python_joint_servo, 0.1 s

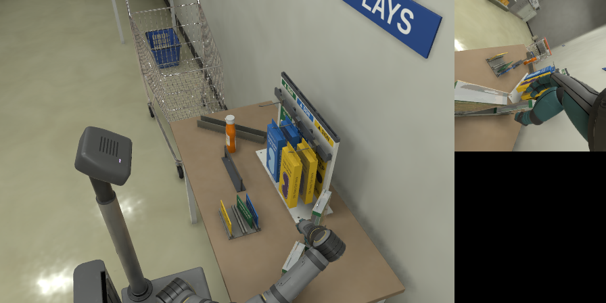R joints 61 62 112 68 -29 90 -72, 486 6 337, 27 17 -95, -11 98 15, 45, tips 13 11 104, 20 69 105, 5 68 105. Torso joints 576. Base. Camera 75 -589 1344, 20 71 -68, 96 -29 -3
arm.servo_j([1.070, 1.083, 1.948, 1.195, -0.499, 1.567, -1.258])
arm.gripper.move(0.045)
arm.move_thumb(0.013, 0.011, 0.104)
arm.move_index(0.020, 0.069, 0.105)
arm.move_middle(0.005, 0.068, 0.105)
torso.move(0.576)
base.move(0.000, 0.000, 0.000)

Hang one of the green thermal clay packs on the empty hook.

arm.servo_j([1.097, 1.138, 1.998, 1.255, -0.508, 1.625, -1.447])
arm.gripper.move(0.046)
arm.move_thumb(0.013, 0.010, 0.104)
